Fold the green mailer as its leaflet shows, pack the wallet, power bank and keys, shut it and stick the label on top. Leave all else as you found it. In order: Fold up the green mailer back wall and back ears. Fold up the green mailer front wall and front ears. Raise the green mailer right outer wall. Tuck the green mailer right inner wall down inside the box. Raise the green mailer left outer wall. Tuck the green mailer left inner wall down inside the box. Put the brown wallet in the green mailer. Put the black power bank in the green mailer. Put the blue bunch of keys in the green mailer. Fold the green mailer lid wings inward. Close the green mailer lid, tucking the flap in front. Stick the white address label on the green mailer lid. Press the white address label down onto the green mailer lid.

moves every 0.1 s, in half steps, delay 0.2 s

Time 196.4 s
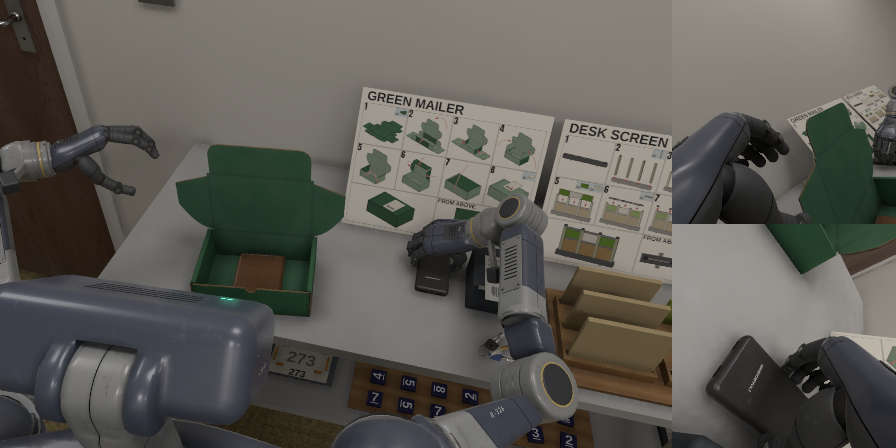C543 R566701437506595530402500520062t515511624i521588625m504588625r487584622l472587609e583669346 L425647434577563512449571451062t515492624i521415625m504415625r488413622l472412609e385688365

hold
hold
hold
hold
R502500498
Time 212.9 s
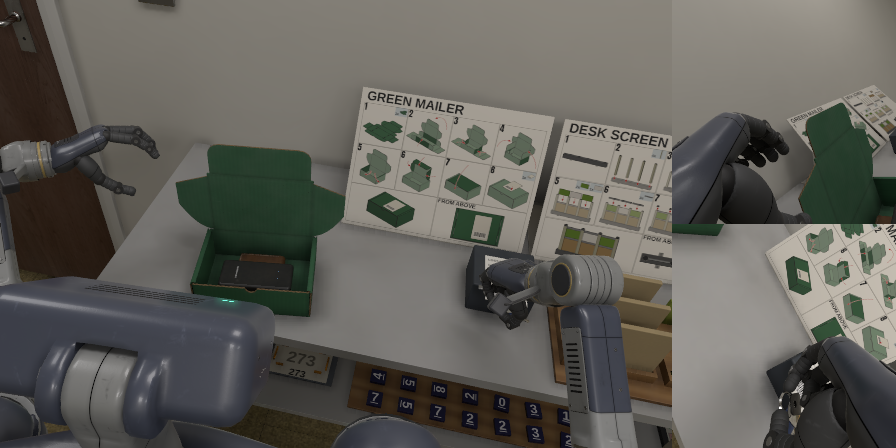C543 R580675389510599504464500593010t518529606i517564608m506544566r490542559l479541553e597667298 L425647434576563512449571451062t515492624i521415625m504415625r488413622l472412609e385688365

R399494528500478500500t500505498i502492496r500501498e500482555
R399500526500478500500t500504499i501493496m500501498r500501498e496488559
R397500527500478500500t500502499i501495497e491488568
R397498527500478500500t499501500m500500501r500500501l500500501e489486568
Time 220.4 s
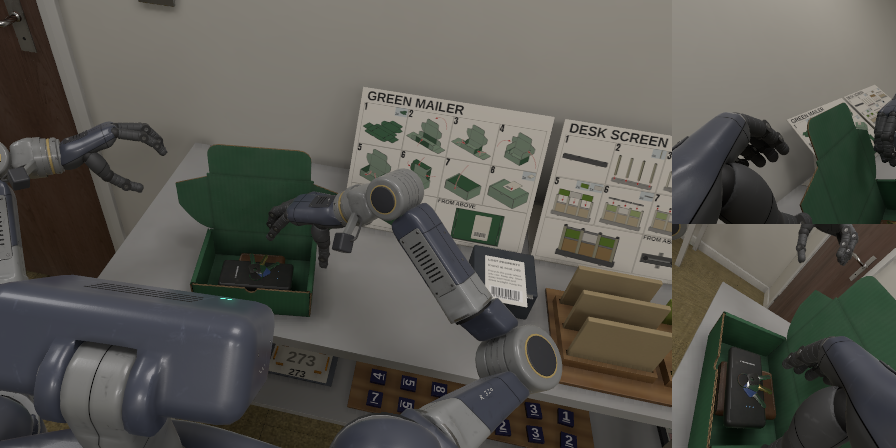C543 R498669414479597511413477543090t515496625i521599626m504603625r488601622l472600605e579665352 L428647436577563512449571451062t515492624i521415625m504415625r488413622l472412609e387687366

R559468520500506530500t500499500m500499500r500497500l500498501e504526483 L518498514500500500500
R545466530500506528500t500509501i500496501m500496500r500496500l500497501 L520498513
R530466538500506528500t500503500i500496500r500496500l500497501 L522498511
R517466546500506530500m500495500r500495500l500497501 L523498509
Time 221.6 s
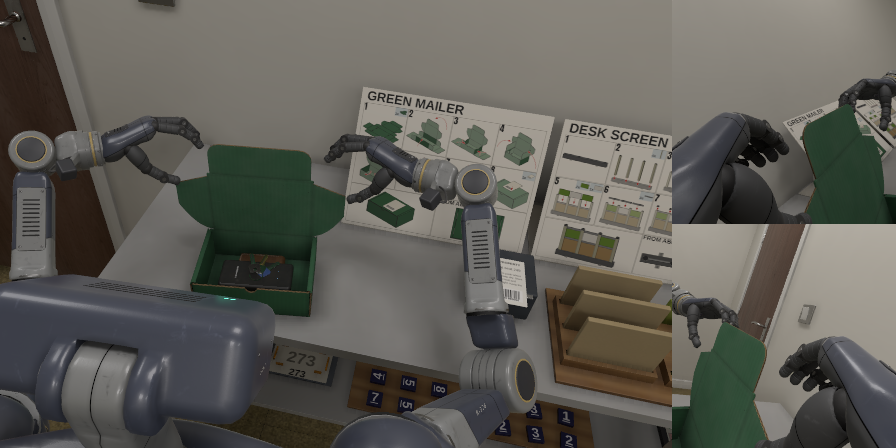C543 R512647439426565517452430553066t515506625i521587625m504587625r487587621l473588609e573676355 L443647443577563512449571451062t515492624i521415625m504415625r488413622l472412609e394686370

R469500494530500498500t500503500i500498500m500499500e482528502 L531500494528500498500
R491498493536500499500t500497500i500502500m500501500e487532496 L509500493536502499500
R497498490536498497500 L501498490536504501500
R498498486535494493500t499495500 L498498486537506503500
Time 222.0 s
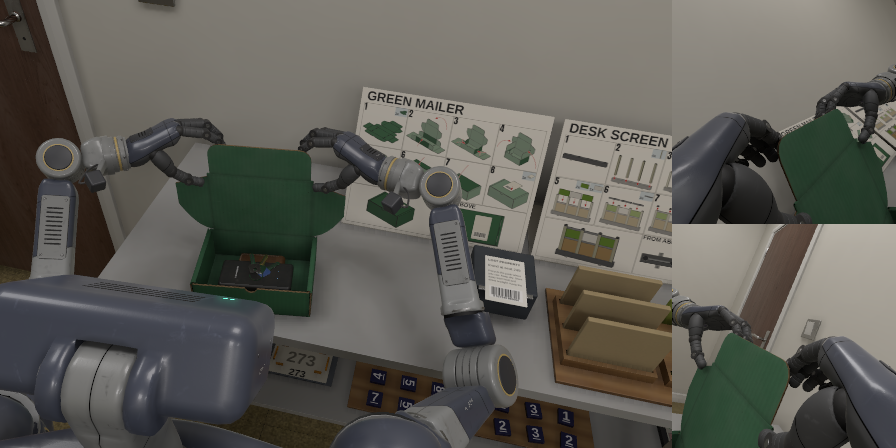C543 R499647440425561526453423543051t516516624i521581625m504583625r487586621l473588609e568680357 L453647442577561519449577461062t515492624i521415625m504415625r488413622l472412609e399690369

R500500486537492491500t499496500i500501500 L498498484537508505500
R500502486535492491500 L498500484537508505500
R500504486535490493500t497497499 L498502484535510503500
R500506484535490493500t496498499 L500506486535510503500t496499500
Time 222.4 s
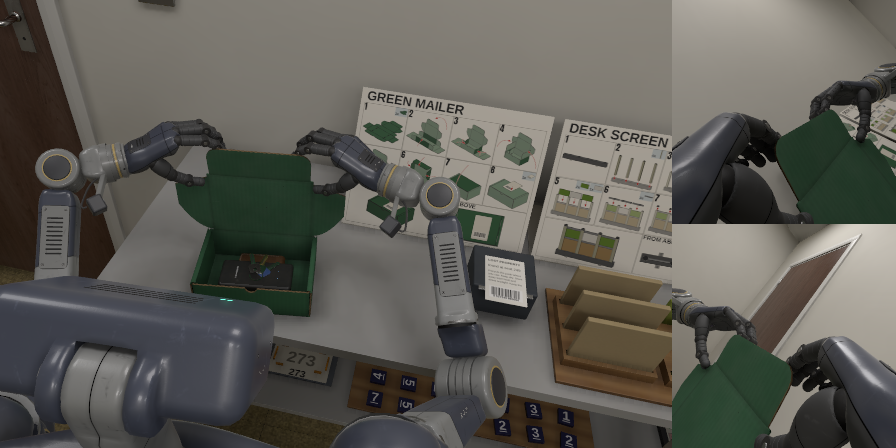C543 R499646438426554540448416516062t518509625i520585625m504585625r487586621l473588609e565686356 L453646440577554534446583488063t517493624i520415625m504415625r488413622l472412609e401694368

R500510486535490493500t495498499i501500500 L500510486537510503500t495499500
R498512486535486491500t494498500e490504503 L500512486535512505500t494499500i502500501
R498514488533484487500t494498500 L500514486536516509500
R498514488532486485500 L500514488534516511500t494500499
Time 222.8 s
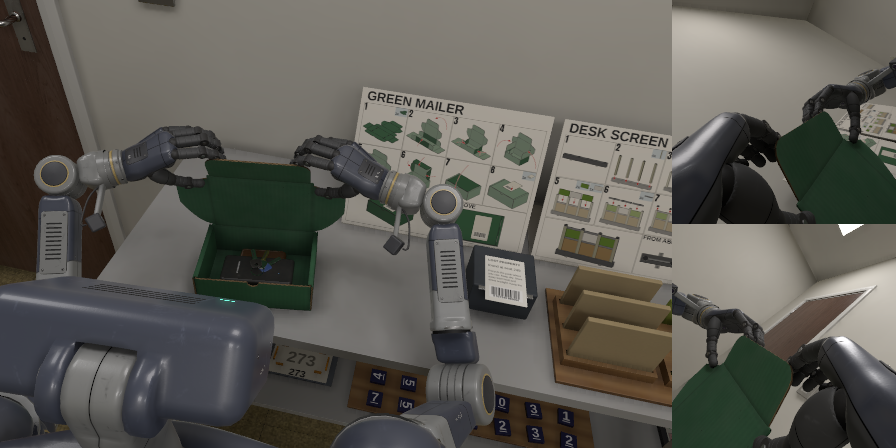C543 R499647436426547547444417494063t518508624i520586625m504585625r487586621l473588609e562690356 L453647438578547541444582511062t518492625i520414625m504415625r488413622l472412609e402695367

R496516486532486485500t495498500i501501500m500501500r500501500l500501500 L500516488534516511500t495502499i501500500m500499500r500499500l500499500
R496518488530486482500t496497499m500502500 L502518488532514514500t495504500
R497520490527490476500m500501500 L503520490529508520500i501501500r499500500
R497522492522498473500t497495499i501503500m500502500r500501500l500501500 L501524492524502527500t496507500i501499500m500498500r500499500l500499500
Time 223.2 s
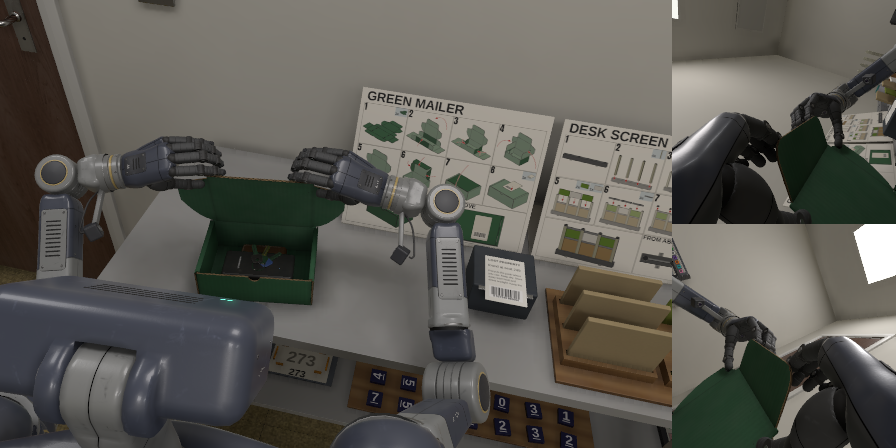C543 R499650433424542550439428468063t514508624i521586625m504585625r487586621l473588609e561689357 L453650435580542543441572537060t515489624i521413626m504415625r488413622l472411609e402694368

R499526490518506471500t498496500i501501500m500501500 L499528492520496528500t497506500m500499501r499500500l501500500
R501528490511516478500t499495500i501503500m500502500r500502500l500502499 L499528492513484520500t498508499i501497499m500498500r500498500l500499500e483518482
R505526491503528490500t501498500e521528463 L497526490503472510500t499507499l500499500
R505524489498534498500t503500500i501503500m500502500r500502500l500503499 L494524489498464502500t501503500i501497500m500498500r500497500l500498499
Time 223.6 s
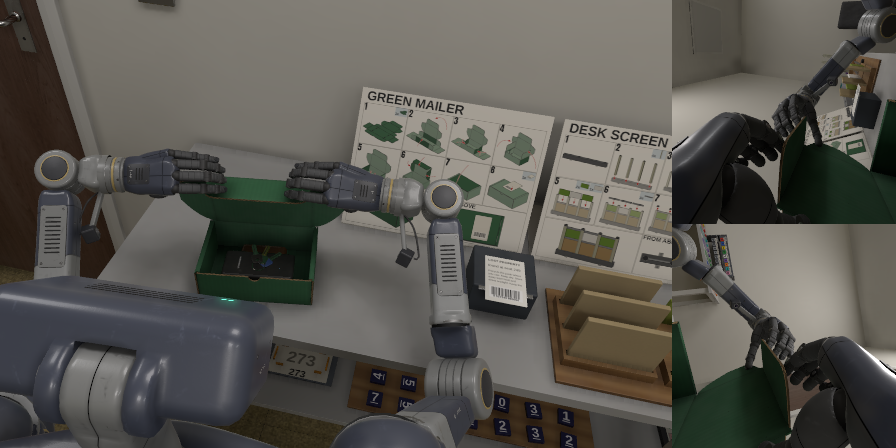C543 R499655432432547556427447456068t512505624i521588625m504587625r487588621l472589609e562688357 L453655433573547550432553550066t513493625i521413626m504413625r487412622l472410609e400693368

R505522489496536501500t503501501 L494522489498462500500t503499500m500498500l500498499
R505520491498538500500t502500501i501501501m500502500r500502500l499505498 L495522493498464500500i501498501m500498500r500498500l500498499
R503520494500538500500t501501501i500499501m500501500r500501500l500502499 L495522497500464500500t502499500m500498500r500498500
R501520496500536500500t501499500i500500501m500502500r500502500l500502499 L498520498500462500500t501501500m500498500l500498500
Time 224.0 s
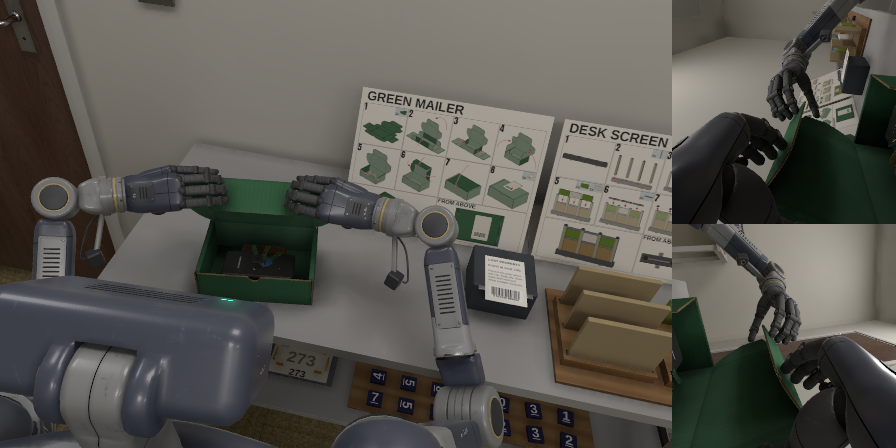C543 R500661430449550570417450475073t514503624i522592625m504589625r487590621l473590609e566695348 L451661432556549566419550532074t513499624i521408625m504411625r487410622l472409608e399703359

R504520497502536500500m500501500 L498520498500462500500
R511500488502528500500i500499500e507512475 L488502489502472500500i500502500
R519470475t500499500m500501500r500501500l499505498e520492487 L476472475r500499500
R543466474500504502500t500499500e520492485 L453466478500496498500
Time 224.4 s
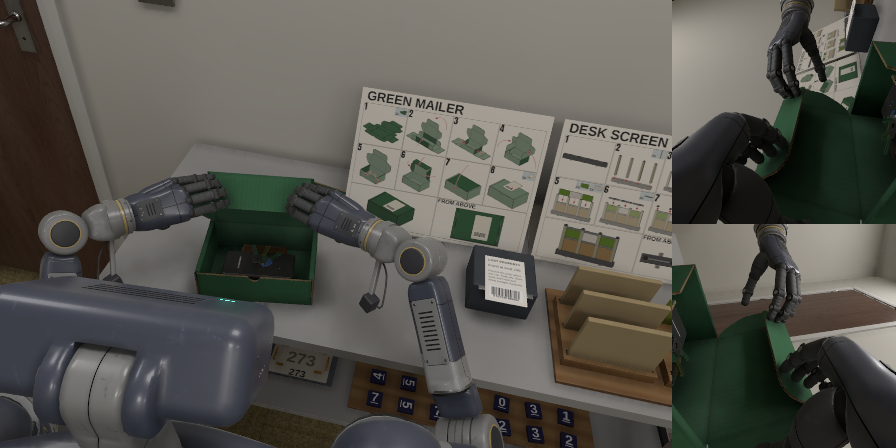C543 R502665430470549582413450499075t515503625i522594626m504592625r487591622l473590609e566703340 L450665432536550579414550508077t515498624i522406625m504407625r487408622l472406608e402711351

R570486484501506506500t500498500r500502500e512508470 L428484492499494494500l500498499
R577508499502512514500t500498500i499501500m500502500r500502500l499505498e496530460 L422508507500488486500t500502500i499499500m500499500r500498500l500497499
R564524511503518522500m500501500e478544459 L436526517501482478500t500501500i499500500m499500500r501500500l500498499
R553534517502522526500t500498500i500503500m500503500r500503500l499505498 L446534522500478474500t500503500i499497500m500497500r500497500l499495498
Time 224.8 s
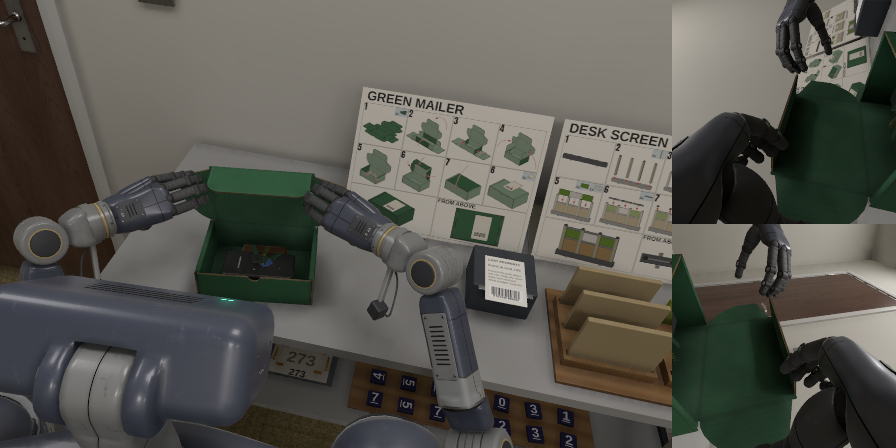C543 R514661426476548585415447506077t515501624i522592626m504592625r487593622l473591608e569705332 L438661429531548582415553501076t515498624i522408625m504408625r487407622l473408608e399713347

R551534517502524526500i500501500m500501500r500501500 L451534523500476474500t501500500i500499500m500499500r501500500l500499499
R543530520504524526500t500497500i500503500m500503500r501503500l500505498 L461530524500476474500t500504500i500496500m500496500r500496500l500496498
R528528524504524526500t500499500i500501500m500501500r501501500l500503499 L475528526500476474500t500501500i501500500m500499500r500499500l500499500
R514524528504524526500t500497500i500503500m500504500r500504500l500504498 L488524528500476474500t500504500i500496500m500496500r500496500l500496499
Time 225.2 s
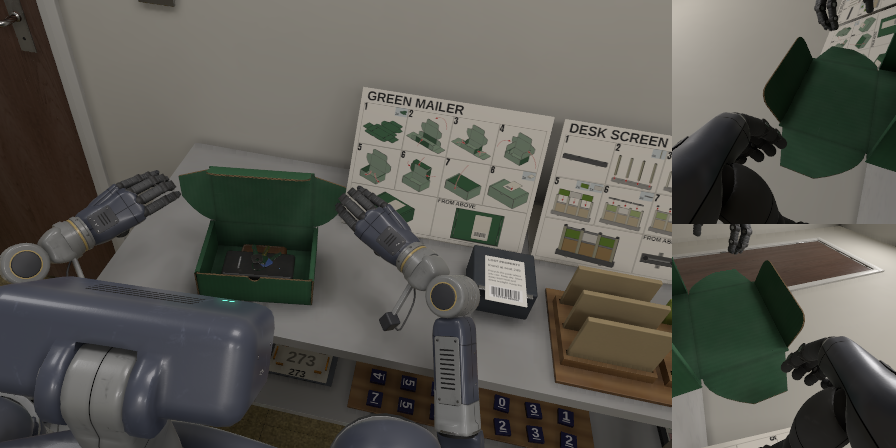C543 R525667430481543588427433517081t515499624i521595626m504595625r487595622l472594607e563713326 L427667434527543586426566490080t515500624i521405625m504406625r487405622l472405607e402718340

R510520527502524526500 L494520529500476474500
R505514520501516518500 L497514521499484482500
L499506508
R500500500502502502500
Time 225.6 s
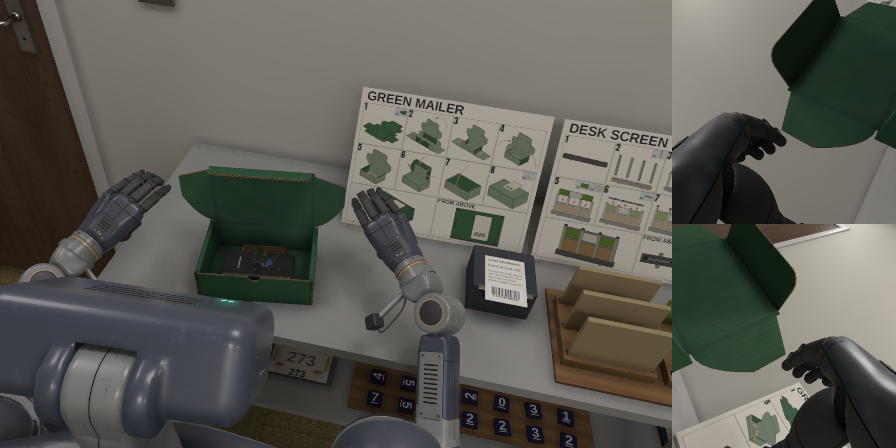C543 R529673436489538592446420527087t515496624i521598626m504598625r487599622l472598606e554719322 L423673440519538590444580478087t515504624i521402625m504402625r488402622l472402606e408723333

L500498498502498500500
hold
L500498498500500500500
hold
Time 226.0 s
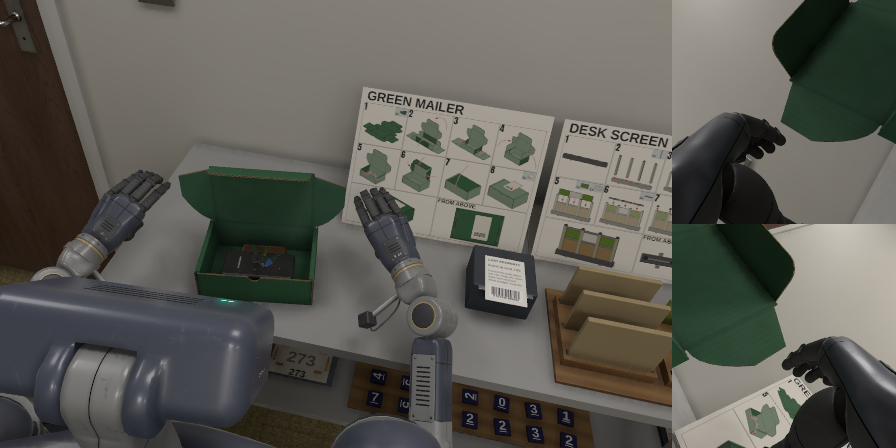C543 R530674437490537592450418528088t515495624i521598626m504599625r487599622l472599605e552720321 L423674441517538591447582476089t515505624i521401625m504401625r488401622l473403606e409723332

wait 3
R498498498
hold
hold
R498498500 L502498500
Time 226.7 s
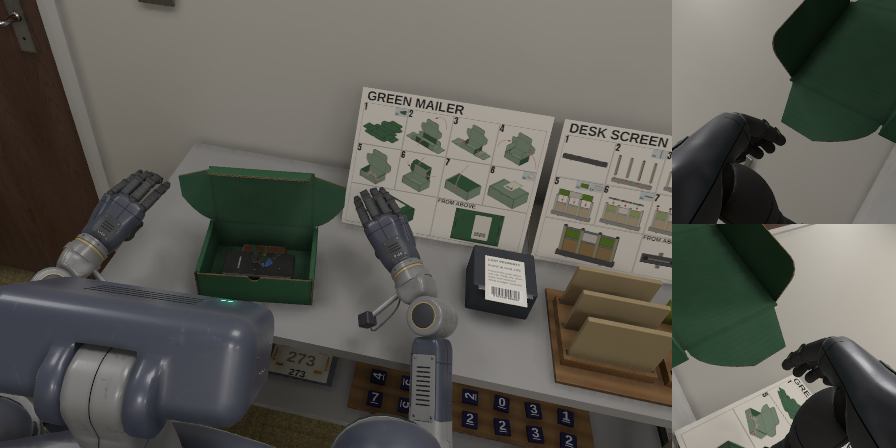C543 R530673437490537592450418528088t515495624i521598626m504599625r487599622l472599605e552720321 L423674441517538591447582476089t515505624i521401625m504401625r488401622l473403606e409723332

R493498521500498500500 L510498515500498500500
R487498538 L520500528
R481500523 L524502513
R479500495 L520500487
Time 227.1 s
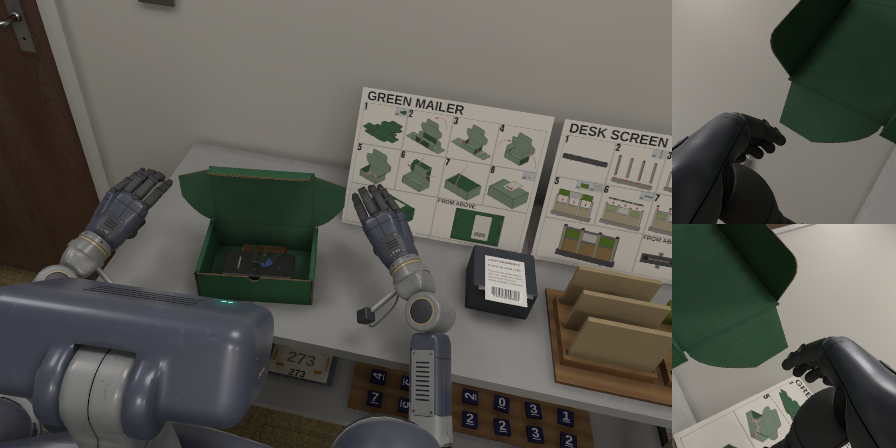C543 R528673440489537592449418527088t515495624i521598626m504599625r487599622l472599605e553719323 L424673444517538591447582476089t515505624i521401625m504401625r488401622l473403606e409723333

R480498472 L514498468
R483500464 L513500462
R478502461i501502499 L519500461
R473502463500496498500 L525502462
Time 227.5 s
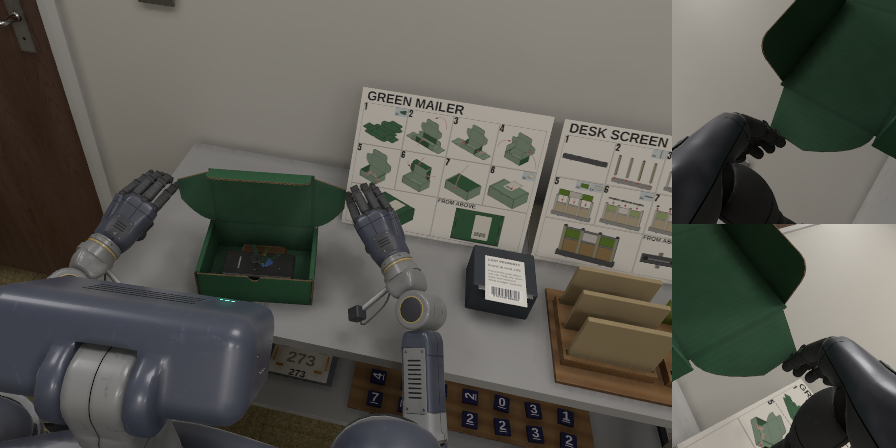C543 R525673439490537592450418527087t515495624i519596626m504599625r487599622l472599605e552719324 L428674441516538591448582475087t515505624i519404626m504401625r488401622l473403606e410723332

R465502468500490498500i503506499 L532502465500510502500i503494499
R460504473498482498500 L539502472500520502500i504493498
R459504483498476498500i504506499 L538504485500526502500i504495499
R461504493500472498500i504504499e524486513 L538504495498530502500i504496499
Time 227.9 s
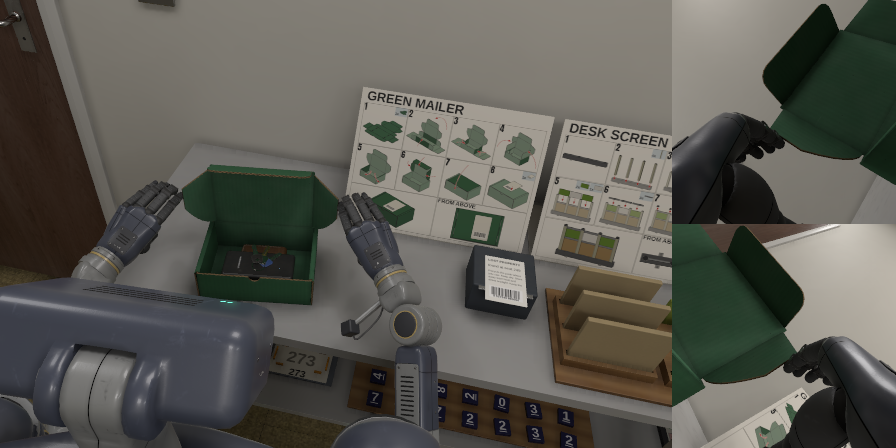C543 R520674432486537592449418525088t515495624i518597625m504599625r487599622l472599605e548722319 L432674434519537591447582478088t515505624i518403626m504401625r488401622l473403606e412725326

R462506501500466498500i504503499 L536504501498534500500i504498500
R464506505500464498500i503501500 L535504503500536500500
R467502511500462500500 L532504510500538500500
R472500516500464500500i502499500 L526500515500536500500i501500500
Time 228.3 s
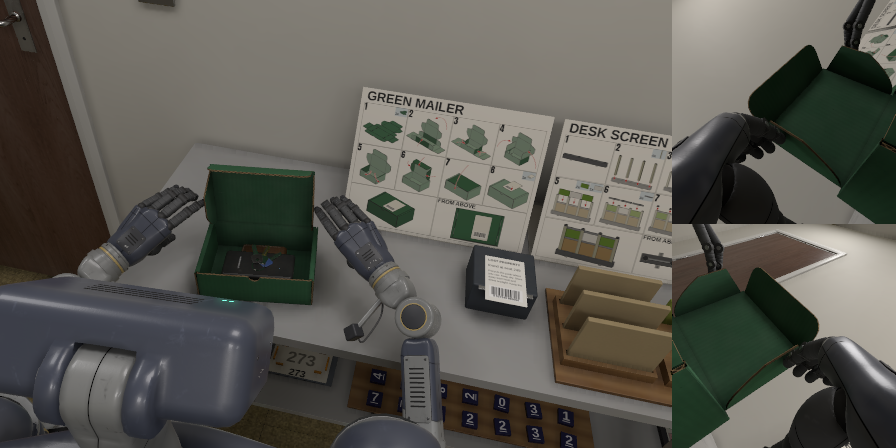C543 R510675431464538585443418512090t515495624i522601625m504599625r487599622l472599605e553719323 L442675433542538582443582492089t515505624i522399625m504401625r488401622l473403606e410723331

R486498512500476500500 L509498509
R505496503500492500500i501500500 L490496499500502502500i500501500
R527496490500514500500 L470496490500484502500
R542496480500530500500i499499500m500499500r500499500 L455496484500470500500
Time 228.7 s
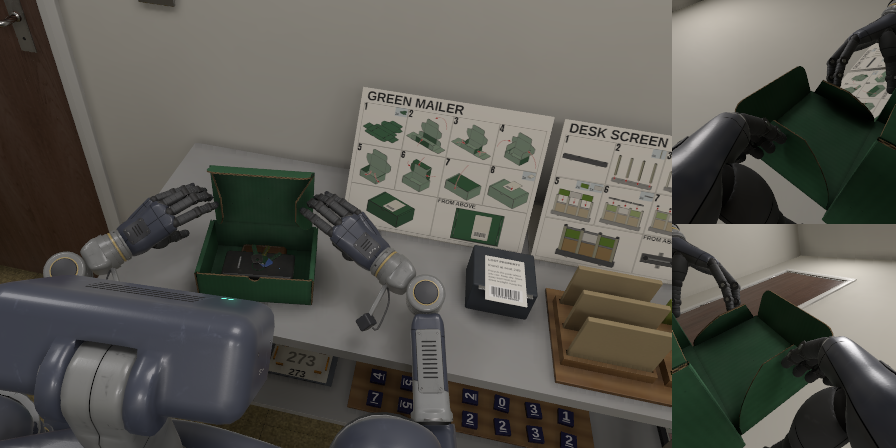C543 R506675433449538577443418502089t515495624i523600625m504599625r487599622l472599605e555715330 L445675435555538575442582501089t515505624i523400625m504401625r488401622l473403606e408720338

R549496477498538500500 L451496483498464498500i499501500
R546492481494534501500t500501500i498498500r500497500l500501500e496514460 L454492486492468499500t500498500i499501500r500502500l500501500
R527486494483516506500t500507501i499496501m500498500r500498500l500498501 L471486498481484495500t500493501i499504501m500502500
R509482509473498512500t500515502i499492502m500496501r500496500l500496502 L491482509472502490500t500486501i499508501m500504500r500504500l499501501
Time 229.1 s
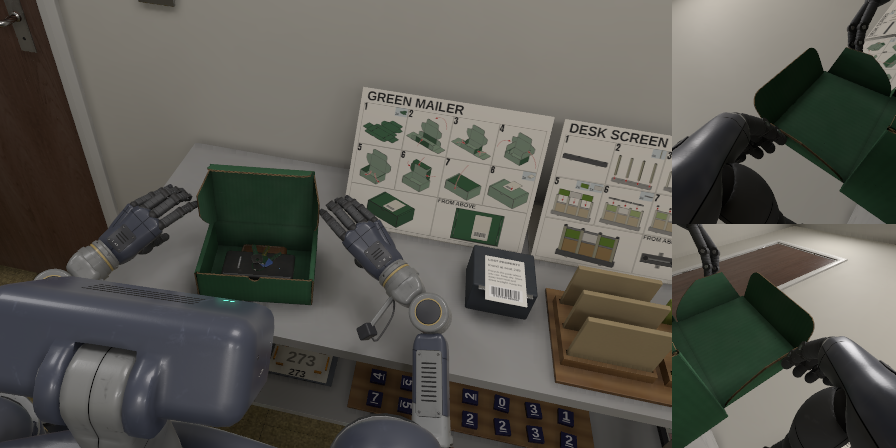C543 R516674430467538586445418515088t515495624i522598625m504598625r487599622l472599605e553719322 L436675432538539584444582488088t515505624i522402625m504401625r488401622l473403606e409723331

R500482516467490513500t501526501i499486502m500492501 L502482516468510488500t501475500i499513501m500507500l499499500
R496482517465488513500t500499499i500499500m500499500r500496500l500498501 L504482516466512489500t500500499i500503500m500505500r500504500l499500500
R496480513468488515500t500500499i500500499m500498499 L504480514466512489500t500500499i500501500m500503500
R498480512468488515500t499489498i500505498m500498499r500497500l500497501 L502480514466512489500t500510499i500498499m500503500r500504500l500503501
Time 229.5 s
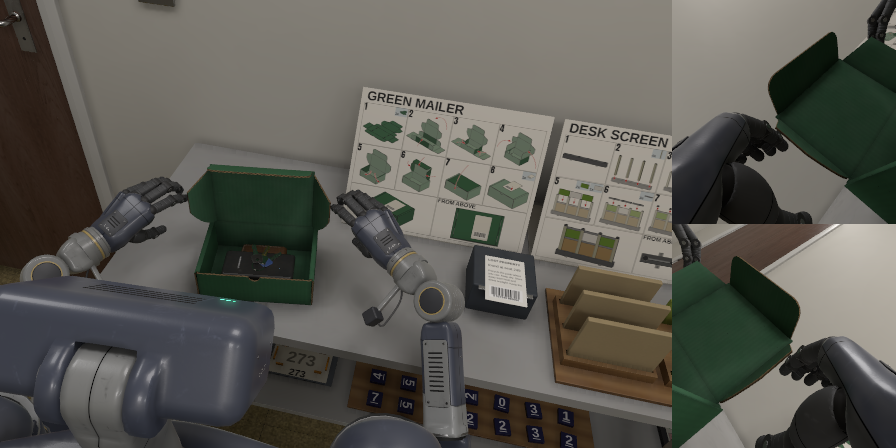C543 R518671432461555574451420534061t516514626i521587627m504592626r487594622l472595607e562712328 L434671435544555571450581469061t515486625i521412626m504407625r488406622l472405607e405719340

R498480514468488515500t500496499i500500499r500497500 L502482516466512489500
R496482517468488515500t500502500r500496500l500496501 L504482516466512489500t500502500m500504500r500504500l500502501
R496482517468488515500t501516499i500492500m500495500l500498501e524450539 L504482516468512488500i500502500
R496482517468488515500t500501500i500499500m500499500r500496500l500497501 L504482516468512488500t500497500i500504500m500504500r500504500l500501500
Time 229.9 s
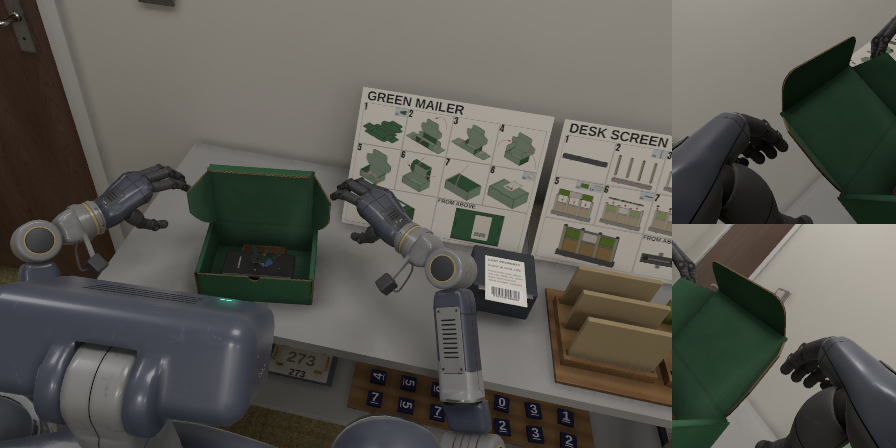C543 R517668435450565557455424547071t515505624i521591625m504591625r487591622l472592608e567705335 L435668437553565554453576455070t515495624i521411625m504410625r488409622l473411609e402713348

R496482515468488515500t500508499i500494500m500496500 L504484514466512487500t500491500m500501500
R498484514468488515500t499496500m500497500r500497500l500496500 L504484516466512487500t500496500i500503500m500503500r500503500l500502500
R498484516468488515500t500503500i500498500m500499500r500497500 L502484516468512488500t500493500i500504500r500503500l500502500
R496484517468488515500t501510499i500495500m500497500r500496500l500496500 L502484516468512488500t500486499i500509500m500506500r500504500l500504500
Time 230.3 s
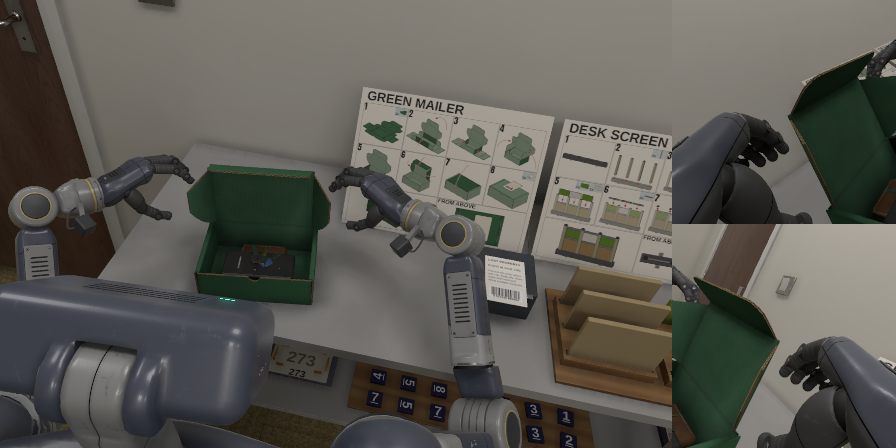C543 R516665438438570535458433561059t515513624i521586625m504587625r487587622l472588609e571694344 L437665440564571531455567441061t515490624i521414625m504413625r488413622l473412609e398704358

R496484517468488515500t500501500i500499500m500499500 L504484516466512489500t500498500i500501500m500501500
R496486517467488513500t500508499i500494500m500496500r500496500l500496500 L504484516466512489500t500490499i500506499m500504499r500504500l500504500
R496486517467488513500t499495500i500497500r500497500 L504486516468512488500t500505501i500501500m500503500
R496486515470490514500m500495500 L504488514470510490500i500501500
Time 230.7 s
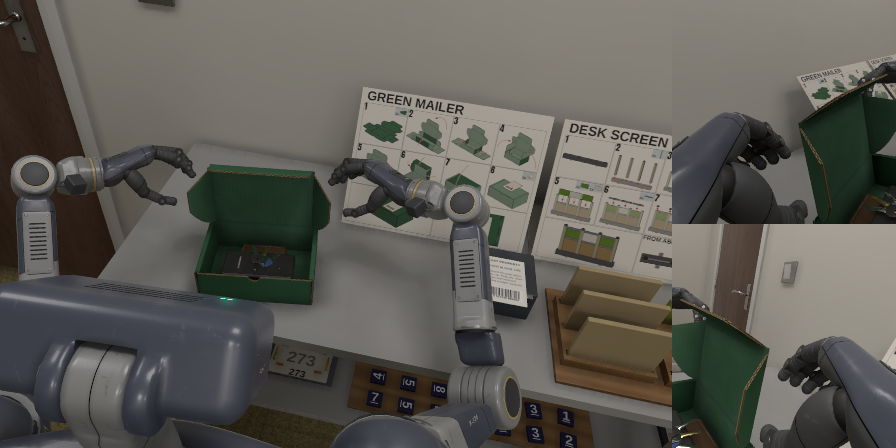C543 R515662441427568508458447574050t515518624i521582625m504584625r487582622l472583609e570682354 L438662443573568503454553429049t515482624i521419625m504417625r488418622l473417609e397692368

R497490508481494509500 L503490508481506493500
hold
hold
hold
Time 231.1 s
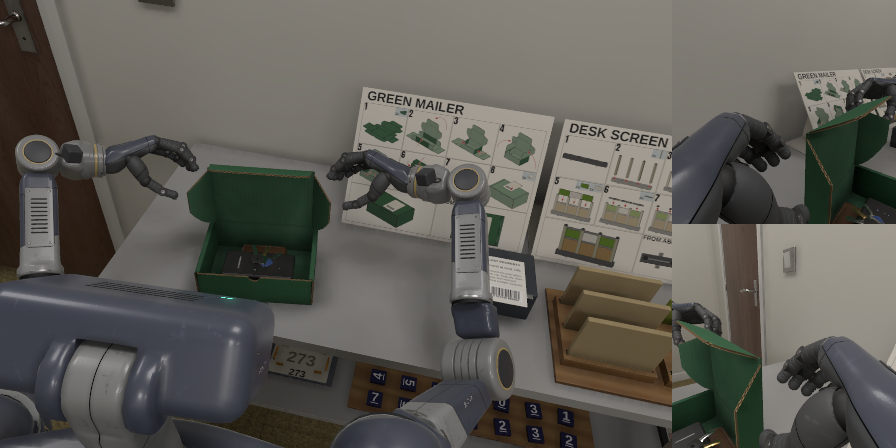C543 R514660443423564494457456579050t515514624i521579625m504580625r487580622l472581609e567677359 L439660445577563489453544424050t515485625i521421625m504420625r488420622l473418609e397686371

hold
hold
R500500498
R500500498
R500500498
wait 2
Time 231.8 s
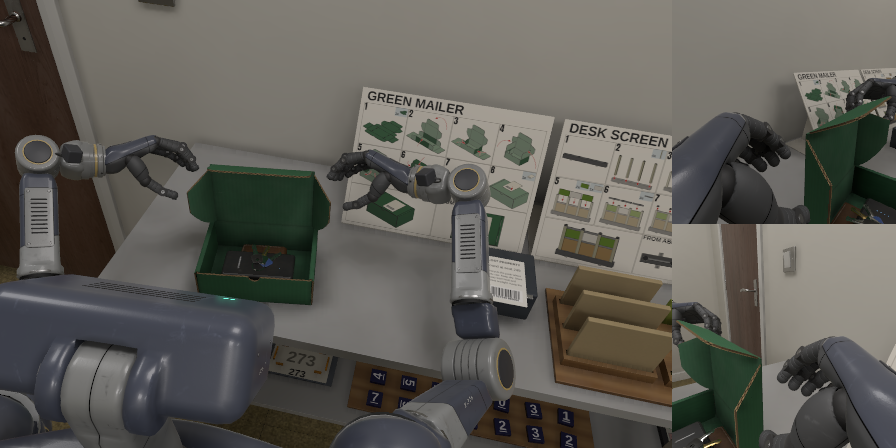C543 R514660443423564494457456579050t514514624i521579625m504579625r487580622l472581609e567677359 L439660445576564490453544424050t515485625i521421625m504420625r488420622l473418609e397686371

R475498506495502497500e497486508 L527498504495498505500e503492506
R447498509491504493500 L553498507491496507500
R430496502497504494500 L568498499497498506500
R430500488506502497500 L566500483506500503500
R455504464520498497500 L543504460520502501500
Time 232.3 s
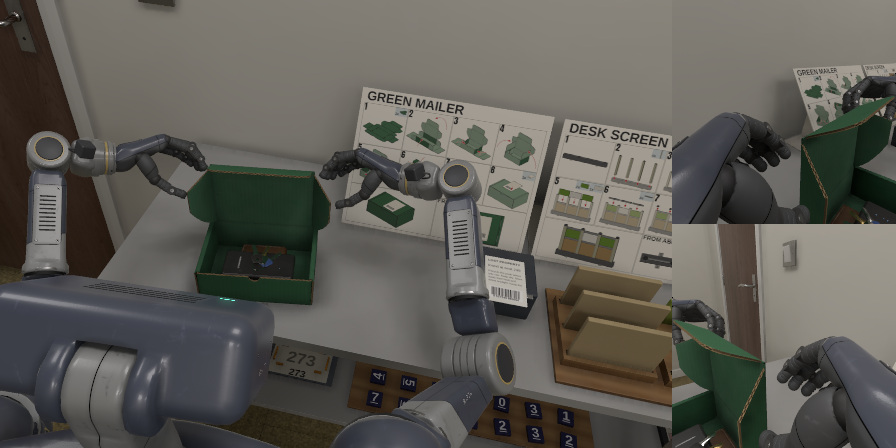C543 R509660445425566493457460581050t514514624i521579625m504579625r487580622l472581609e567675360 L444660446575565488452540422050t515485625i521421625m504420625r488420622l473418609e398685372

R482508446530496498500t501501501 L515508445530502500500t500500499
R498510440534496497500e518556453 L498510440534502499500
R498512444536496497500t502501501 L496510444536504499500
R497514452536498497500 L497514452536504499500t501499500i500501500
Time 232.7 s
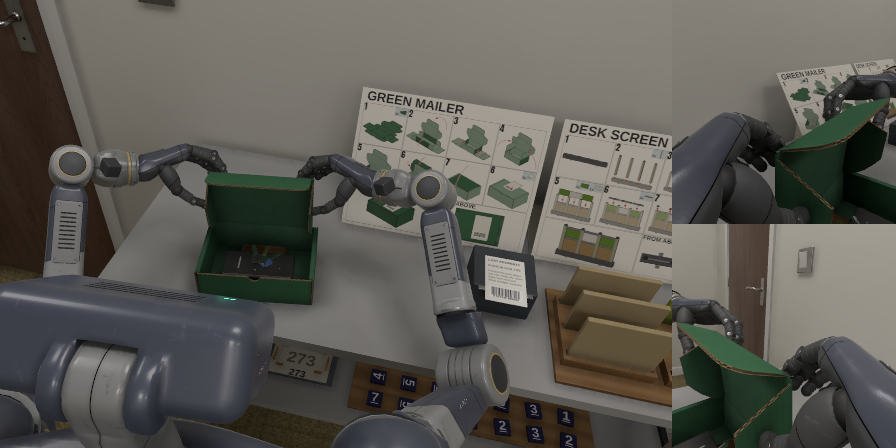C543 R499661437427568503456448573051t514514624i521579625m504579625r487580622l472582609e568685354 L453661438573568499451551430051t514486624i521420625m504420625r488420622l473418609e402697366

R496518458534500499500 L498518460534500499500
R497520464534500499500 L499522464534500499500
R497522466536500497500 L499524466534500499500
R498526468536500497500t502501499 L500524468534500499500
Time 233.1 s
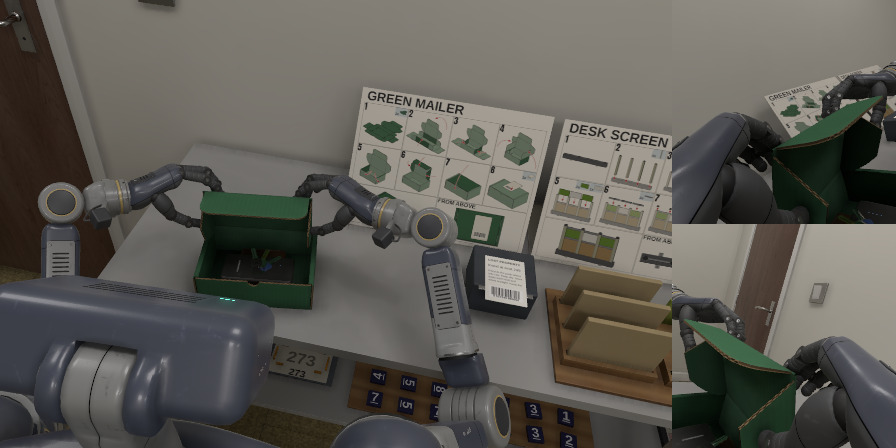C543 R499665428428566521454432557051t515514625i521580625m504579625r487580622l472582609e566698345 L453665429573566517451568446051t514486624i521420625m504420625r488420622l473418609e404708356

R498526470534500499500 L500526470536500499500t501499501i501502500
R498528472534498499500 L500530472536502497500
R498530474534496499500t501501500r500497500l500498500e470540462 L499532476534506497500i500501500r500504500l500503500
R499528480528490496500t500508500i500496500m500498500r500494500l500495500 L499528480529510502500t501491499i500505500m500503500r500506500l500505500
